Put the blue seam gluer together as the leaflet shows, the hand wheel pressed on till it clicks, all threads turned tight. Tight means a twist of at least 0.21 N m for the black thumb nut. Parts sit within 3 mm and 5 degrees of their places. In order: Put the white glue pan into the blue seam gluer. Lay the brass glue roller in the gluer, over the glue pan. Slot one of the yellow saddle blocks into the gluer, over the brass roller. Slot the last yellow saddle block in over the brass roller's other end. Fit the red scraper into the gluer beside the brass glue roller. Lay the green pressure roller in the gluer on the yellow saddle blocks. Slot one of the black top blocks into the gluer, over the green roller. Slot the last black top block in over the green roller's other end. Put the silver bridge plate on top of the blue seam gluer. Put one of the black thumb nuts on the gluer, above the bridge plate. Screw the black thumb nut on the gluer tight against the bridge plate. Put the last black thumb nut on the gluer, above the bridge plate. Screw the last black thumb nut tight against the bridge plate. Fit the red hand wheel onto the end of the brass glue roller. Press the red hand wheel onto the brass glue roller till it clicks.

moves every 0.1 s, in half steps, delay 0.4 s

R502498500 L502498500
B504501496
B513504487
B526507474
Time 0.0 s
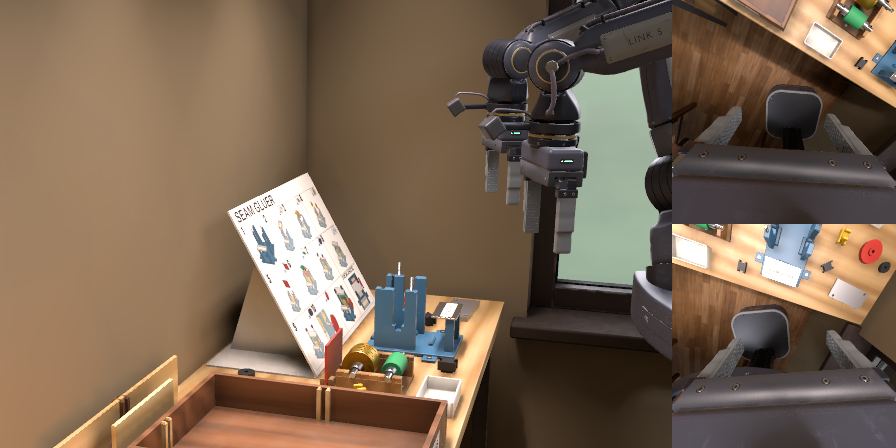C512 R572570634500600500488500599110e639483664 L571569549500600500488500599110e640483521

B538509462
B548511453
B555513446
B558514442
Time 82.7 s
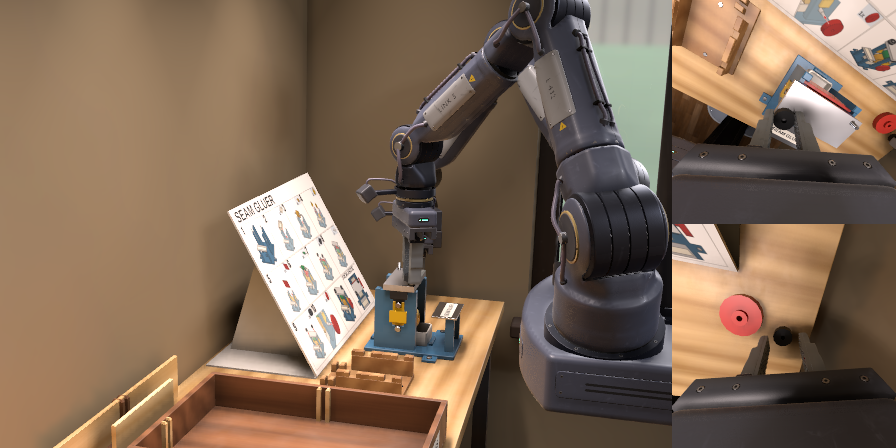C512 R545631706500600499501501600038e586507688 L534605625500600500491500600026e576494583

L500498497500608500500
L500500497498608501500
L500500497500610500500
L500500497500610500500e467506482
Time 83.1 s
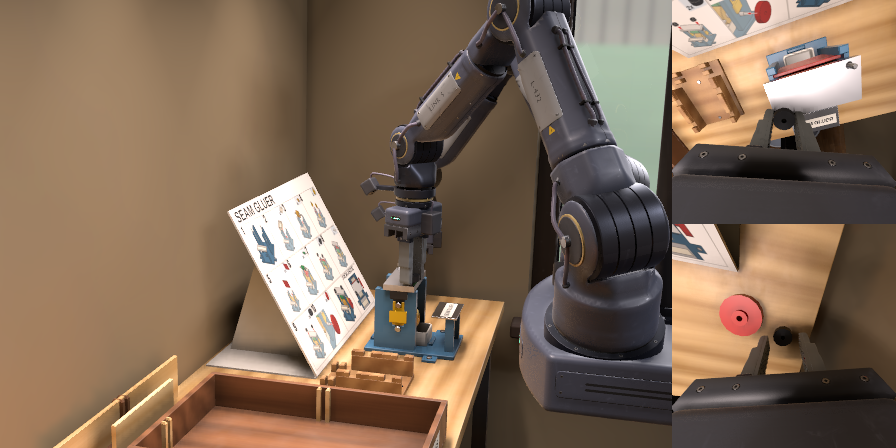C512 R545631706500600499501501600038e586507688 L534605625500600500569500573026e567493577

L500500497498612501500
L500500497500608500500
L500500497500610500500
L500500497500608500500
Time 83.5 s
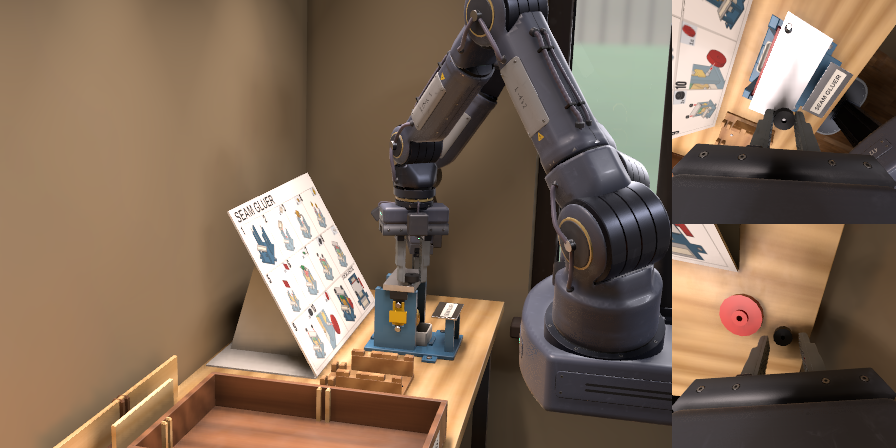C512 R545631706499600499501501600038e586507688 L534605625500600500600500499026e558493572

L500500497500608500500
L500500497500608500500
L500500497500608500500
L500500497500608500500
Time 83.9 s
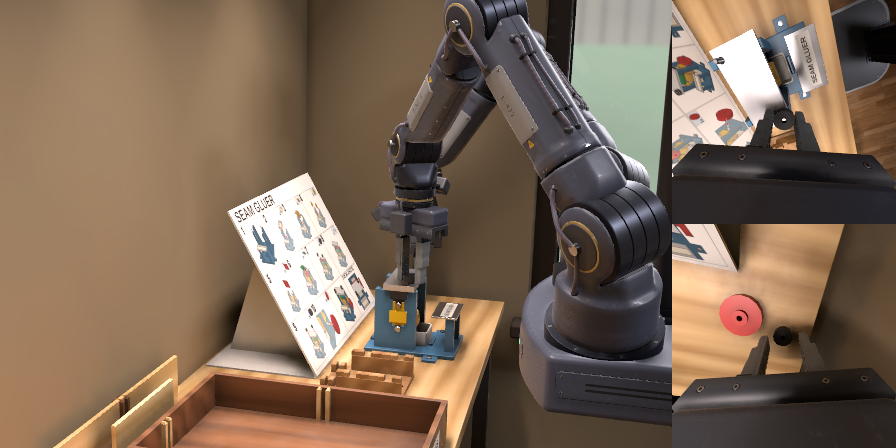C512 R545631706500600499501501600038e586507688 L534605625500600500566500424026e550495568

L500500497500608500500e472516488
L500500497500610500500
L500500497500610500500
L500500497500608500500
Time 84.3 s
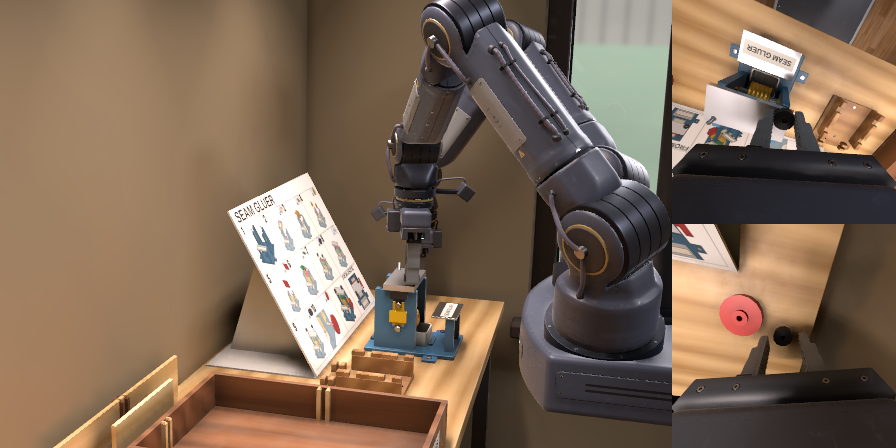C512 R545631706500600499501501600038e586507688 L534605625500600500489500401026e542498563

L500500497498584501510
L500500497498542501509
L500500497500512500500
hold
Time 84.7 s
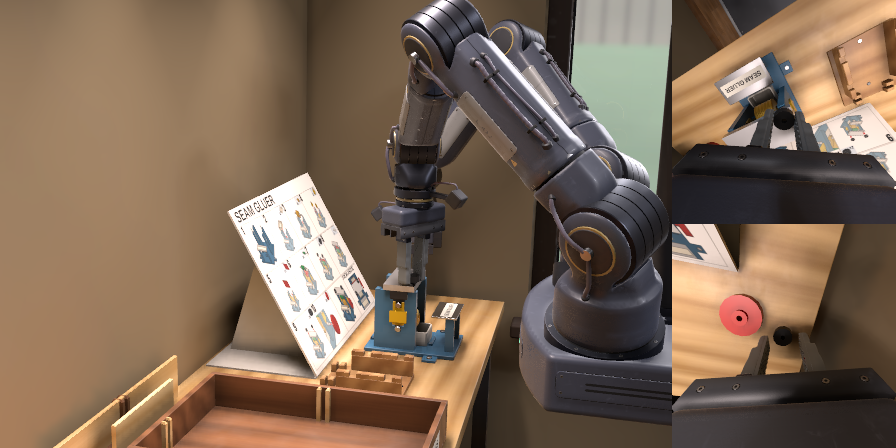C512 R545631706500600499501501600038e586507688 L534605625500600500419500442026e535502560

hold
hold
hold
hold
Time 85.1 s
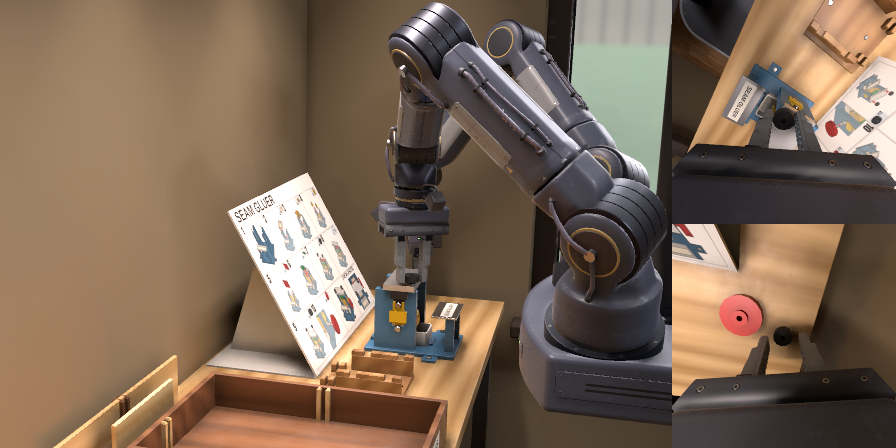C512 R545631706500600499501501600038e586507688 L534605625500600500403500478036e532505558

L502498496500454500500
L502498496500408500500
L502498499501392502500
L502498499501392502500
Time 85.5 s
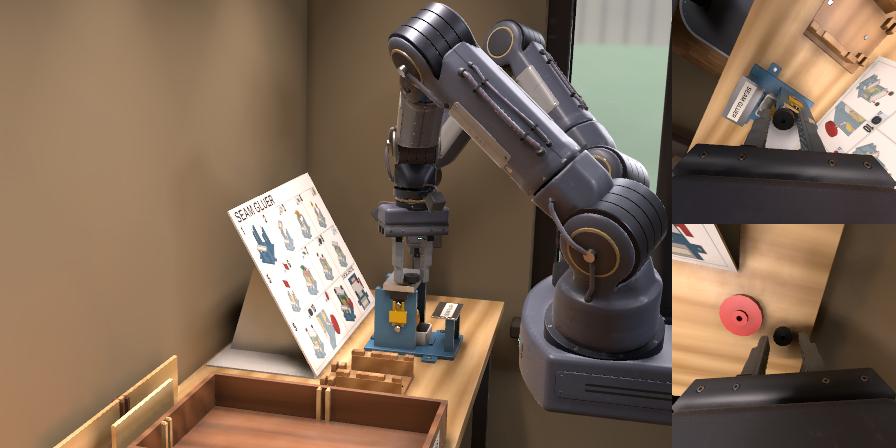C512 R545631706500600499501501600038e586507688 L534605625500600500403500478035e532505559

L500498497500392500500
L500498497500388500500
L502498499500392500500e537482521
L502498499501390502500
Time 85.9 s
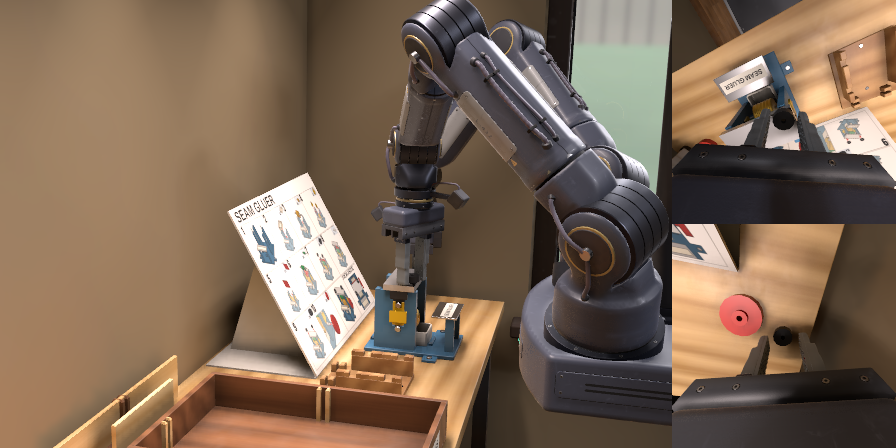C512 R545631706500600499501501600038e586507688 L534605625500600500436500423035e536502561

L500498497501390502500
L502500496502392499500
L503500498502392499500
L502498499500390500500
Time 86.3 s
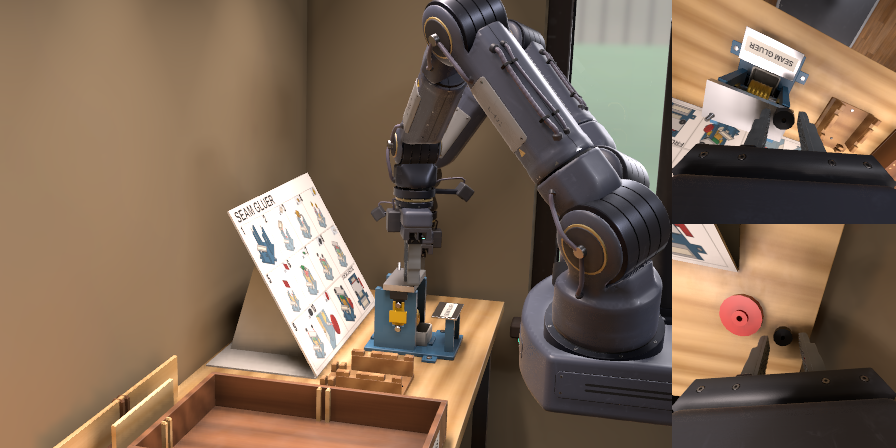C512 R545631706500600499501501600038e586507688 L534605625500600500515500401035e544498564

L502498499500392500500
L500498497500394500500e540494525
L502500496500394500500
L502500499500392500500
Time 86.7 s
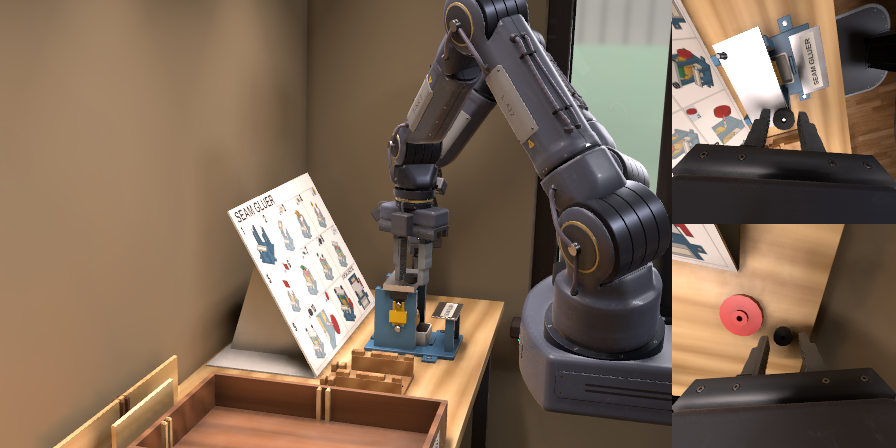C512 R545631706500600499501501600038e586507688 L534605625500600500584500445035e551495568

L500498497500390500500
L500498497500394500500
L503498498500392500500
L503500498500392500500
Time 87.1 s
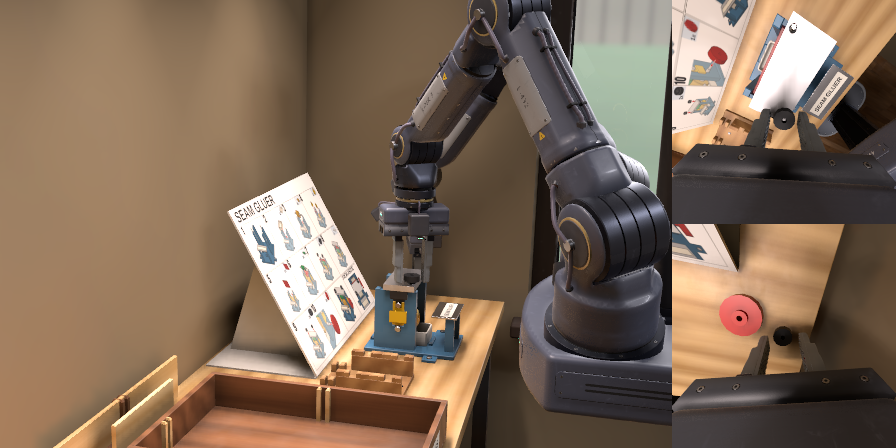C512 R545631706500600499501501600038e586507688 L534605625500600500597500525035e560493573

L500500497501392502500
L500498497501392502465e545510529
L500498497500390500500
L502498499500398500500
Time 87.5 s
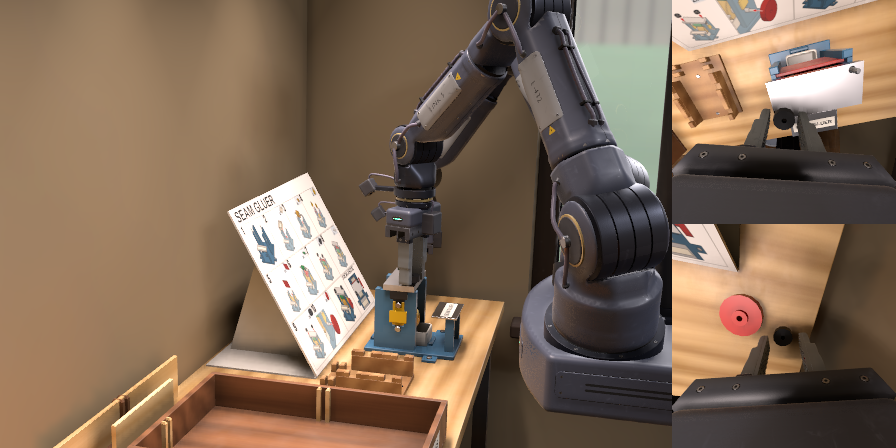C512 R545631706500600499501501600038e586507688 L534605625500600500547500588035e568493578

L502500499500440500500
L500500497500488500500
L500500497500544500500
L500500497500588500500
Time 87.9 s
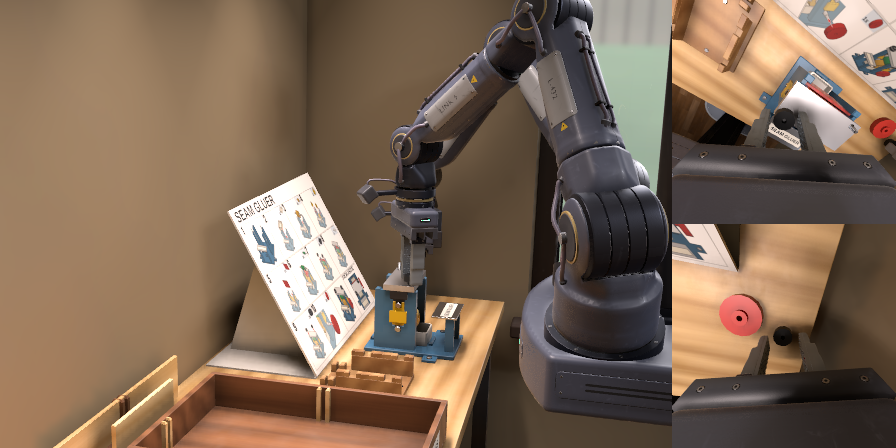C512 R545631706500600499501501600038e586507688 L534605625500600500467500594034e578495584

L500500497500608500500
L502500496500608500500
L502500496500608500500
L502500496500610500500e463496479
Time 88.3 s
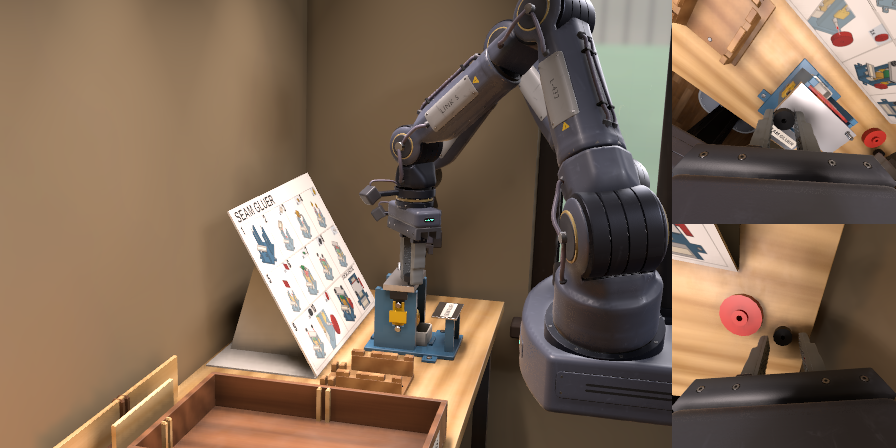C512 R545631706500600499501501600038e586507688 L534605625500600499474500596026e579495585

L500500497500608500500
L500500497500610500500
L500500497500608500500
L500500497500610500500
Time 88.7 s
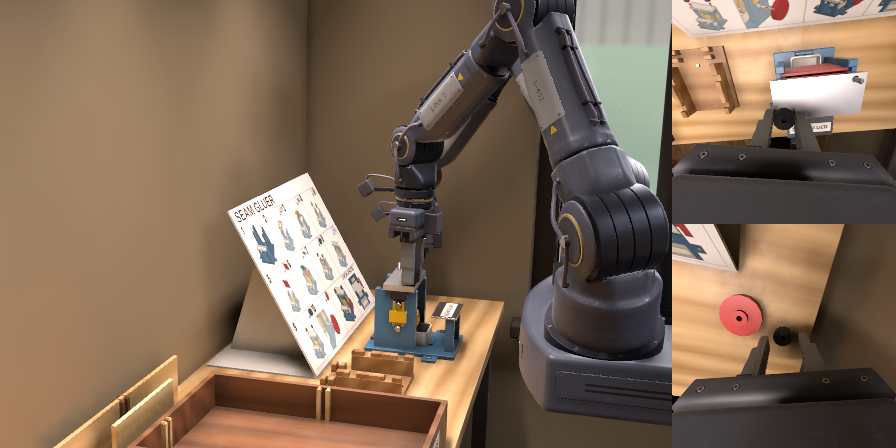C512 R545631706500600499501501600038e586508688 L534605625500600500553500585026e569493579

L500500497500610500500
L500500497498610501500
L500500497498610501500
L500500497500608500500e467510484
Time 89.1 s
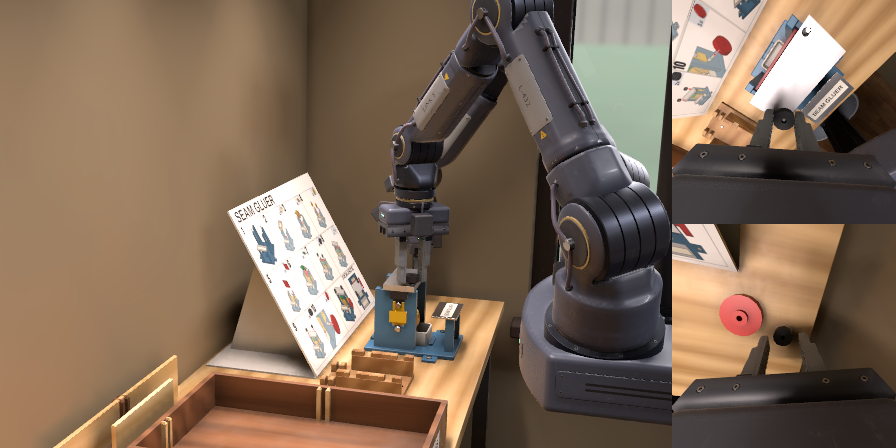C512 R545631706500600499501501600038e586507688 L534605625500600500598500517026e561493574

L500500497500608500500
L500500497498610501500
L500500497498610501500
L500500497500608500500
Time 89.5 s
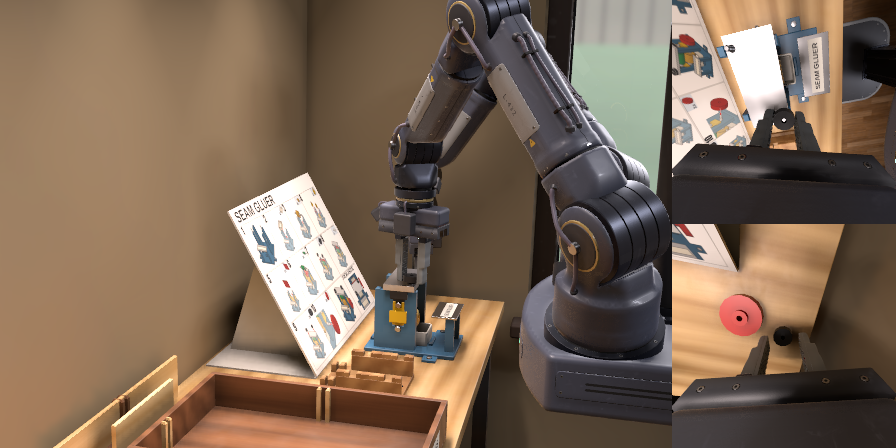C512 R545631706500600499501501600038e586507688 L534605625500600500579500439026e552494569

L500500497500610500500
L500500497498610501500
L500500497498610501500
L500500497498608501500
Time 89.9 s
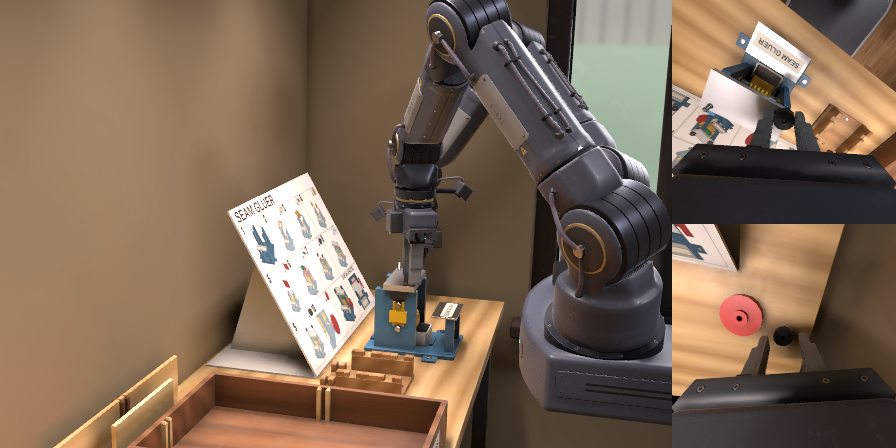C512 R545631706500600499501501600038e586507688 L534605625500600500508500400026e545497565

L500500497498608501500e474520491
L500500497498604501510
L500500497498562501508
L500500497498524501500
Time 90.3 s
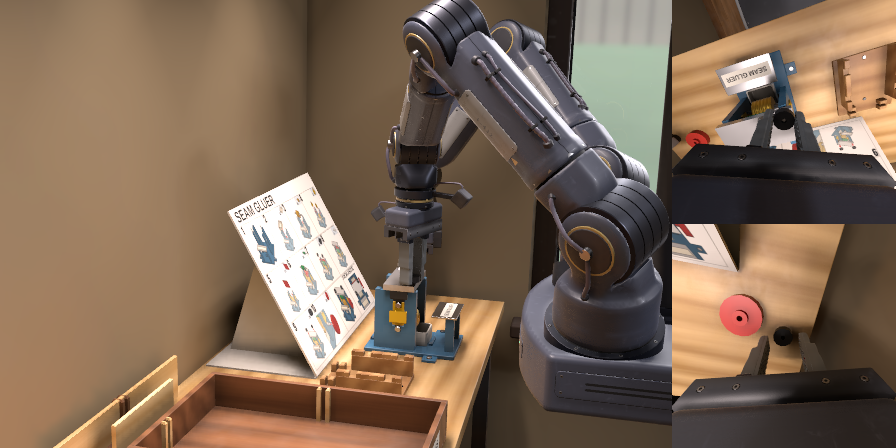C512 R545631706500600499501501600038e586507688 L534605625500600500432500427026e537501561

hold
hold
hold
hold
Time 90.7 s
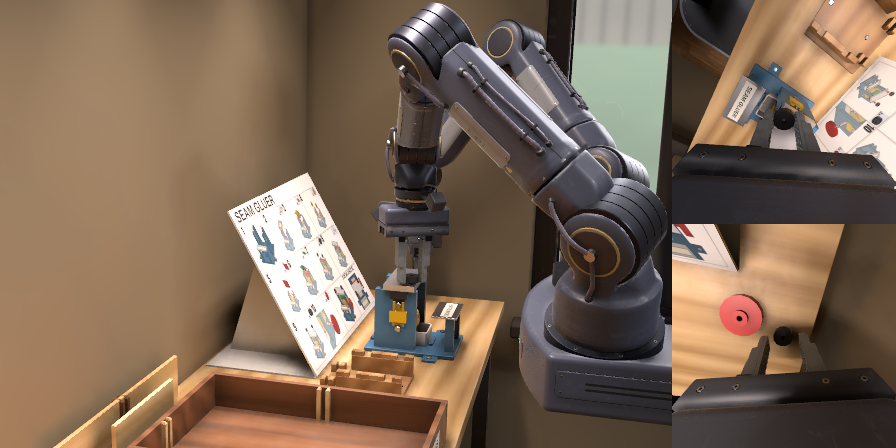C512 R545631706500600499501501600038e586507688 L534605625500600500402500479028e532505558

hold
L500500497502454499500
L500500497502408499500
L503498498500392500500
L502496499501392502500
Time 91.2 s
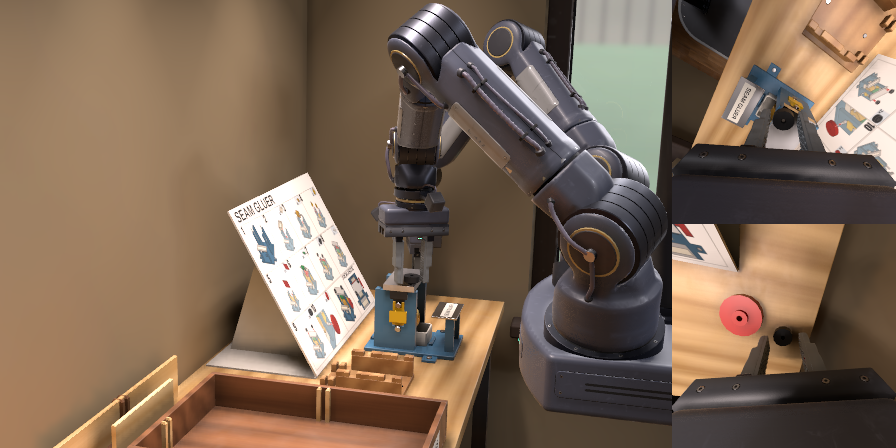C512 R545631706500600499501501600038e586507688 L534605625500600500402499480034e532505559

L500498497501392502500
L502498496500392500500
L502498499500390500500e538482522
L502498499500392500500
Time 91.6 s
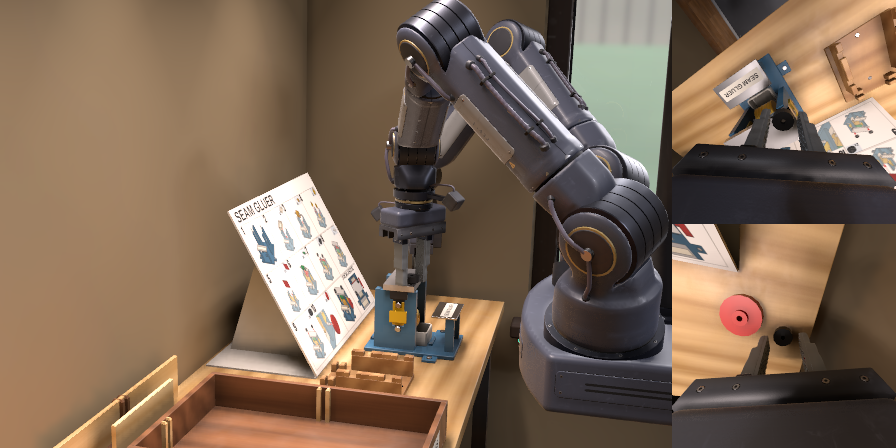C512 R545631706500600499501501600038e586507688 L534605625500600500428500431034e536502561

L502498499500392500500
L500500497500392500500
L500500497501390502500
L502498496501390502500
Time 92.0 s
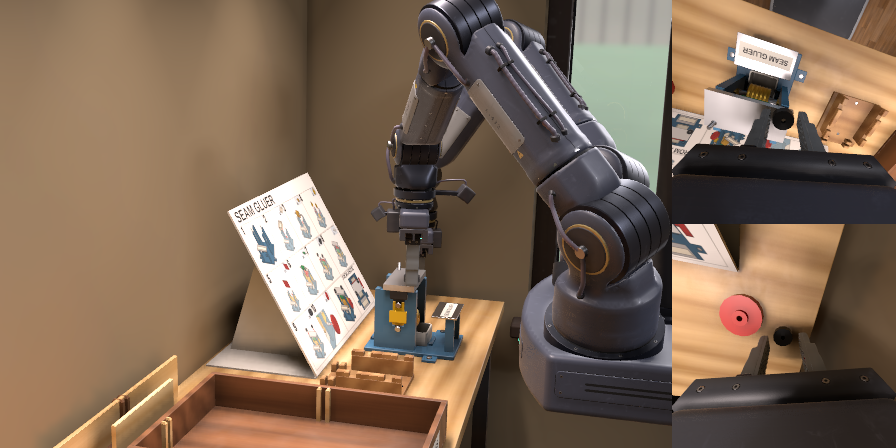C512 R545631706500600499501501600038e586507688 L534605625500600500503500400034e543498564

L503498498500388500500
L502498499500388500500
L502498499500390500500e541496527
L500500497500394500500
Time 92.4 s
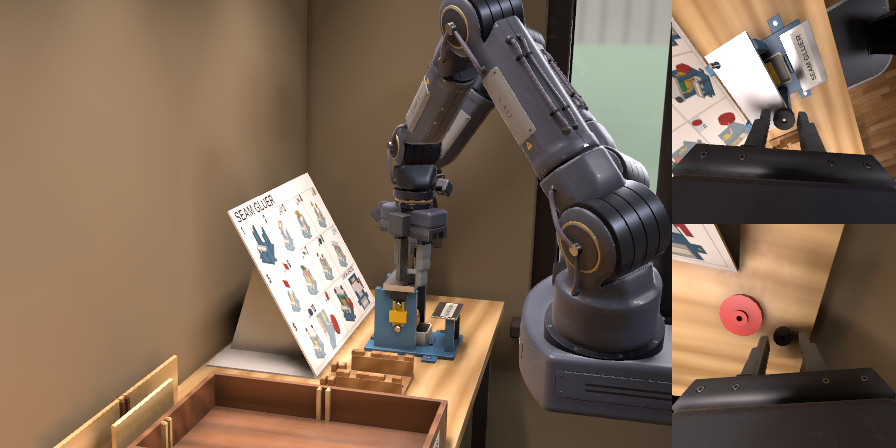C512 R545631706500600499501501600038e586507688 L534605625500600500575500434034e551495568

L500500497501392502500
L500498497501390502500
L503498498502392499500
L503500498502392499500
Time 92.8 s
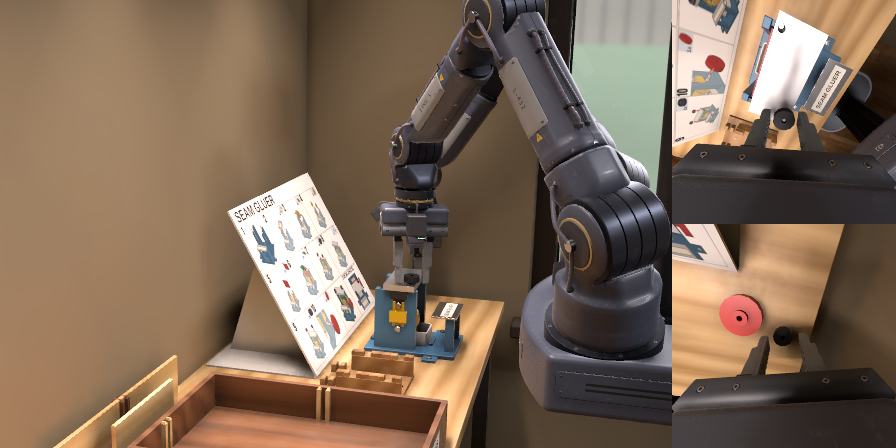C512 R545631706500600499501501600038e586507688 L534605625500600500599500513034e559493573

L502500496500392500500
L500498497500390500465e545510532
L502498499500392500500
L502498499500398500500
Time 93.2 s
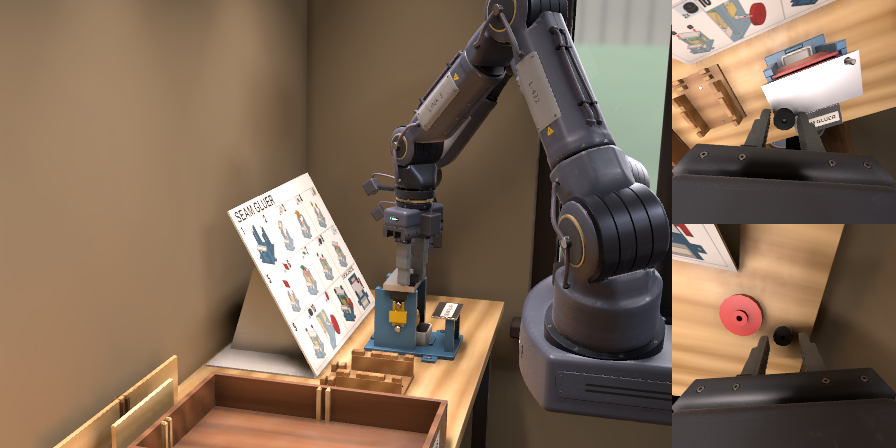C512 R545631706500600499501501600038e586507688 L534605625500600500557500582034e568493578

L500500497500440500500
L500500497501488502500
L500500497501546502500
L500500497500590500500
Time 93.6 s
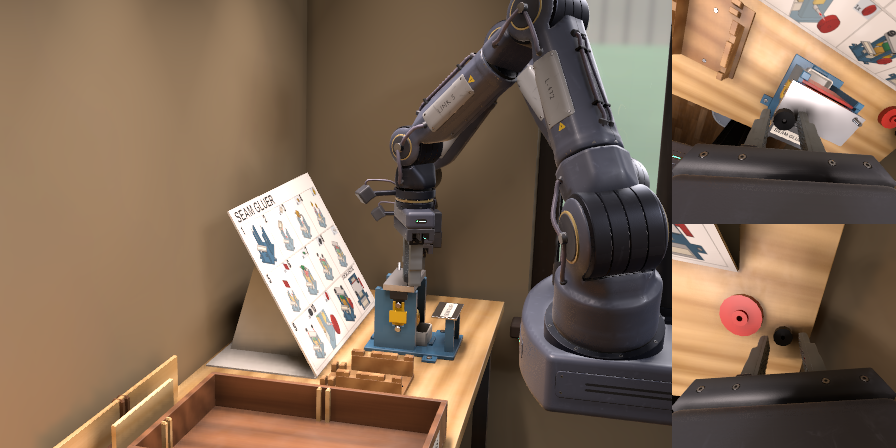C512 R545631706500600499501501600038e586507688 L534605625500600500477500597034e577495584

L500500497500606500500
L500500497500610500500
L500500497500610500500
L500500497500608500500
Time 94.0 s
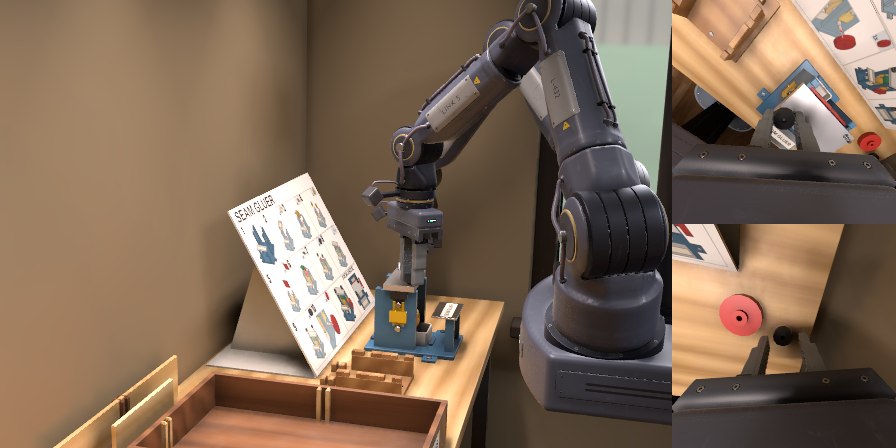C512 R545631706500600499501501600038e586507688 L534605625500600500466500594026e578495585

L500500497500610500500e463500479
L500500497500608500500
L500500497500608500500
L500500497498608501500
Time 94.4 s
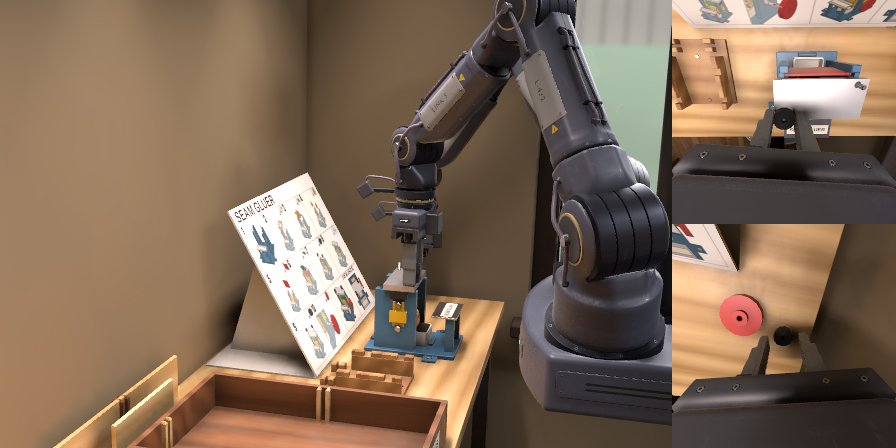C512 R545631706500600499501501600038e586507688 L534605625500600500546500589026e569493579

L500500497498606501500
L502500499500610500500
L502500499500608500500
L502500499500610500500
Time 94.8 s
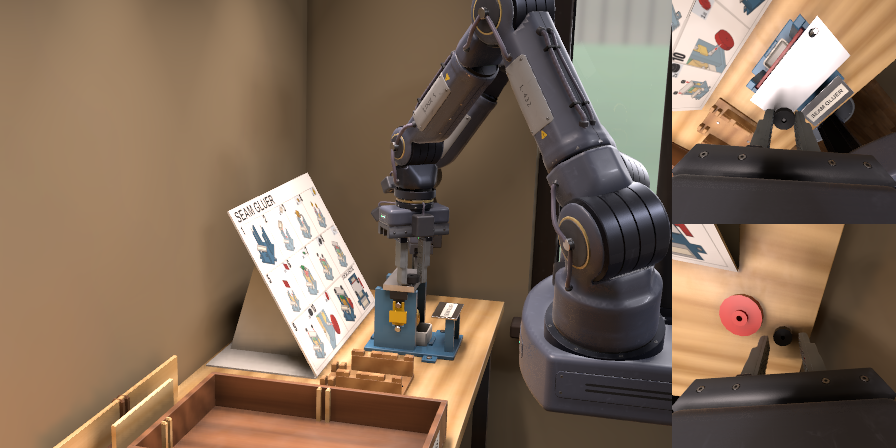C512 R545631706500600499501501600038e586507688 L534605625500600500597500524026e560493574

L502500499500610500500e468512486
L502500499500610500500
L502500499500608500500
L502500496500610500500
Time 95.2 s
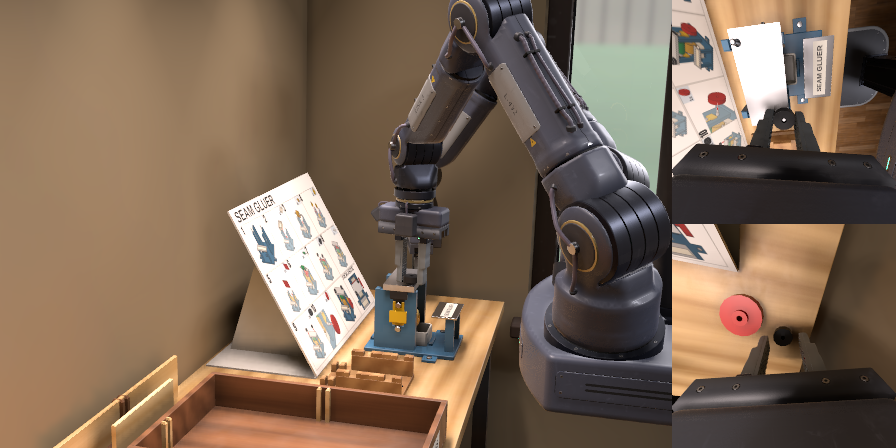C512 R545631706500600499501501600038e586507688 L534605625500600500584500445026e552495569

L502500496500610500500
L502500496499610498500
L502500496497608500500
L502500496498610501500
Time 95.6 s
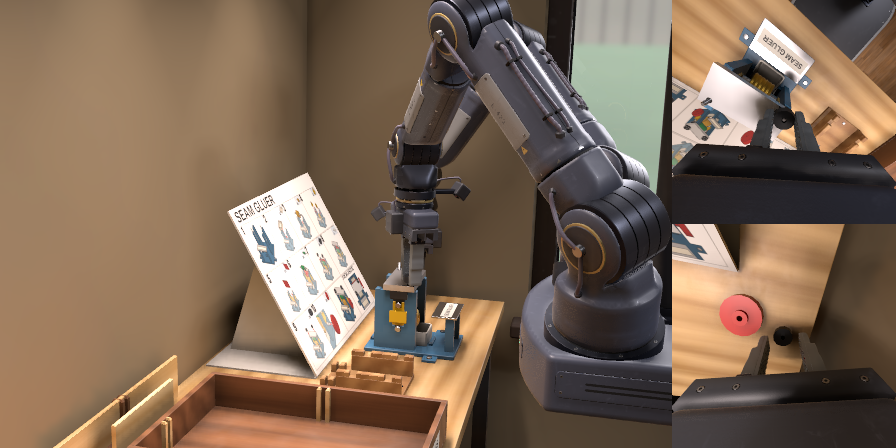C512 R545631706500600499501501600038e586507688 L534605625499600500516500401026e544497565

L502500496500608500500
L502500496500602500510
L502500496498564501509
L501500494498522501500
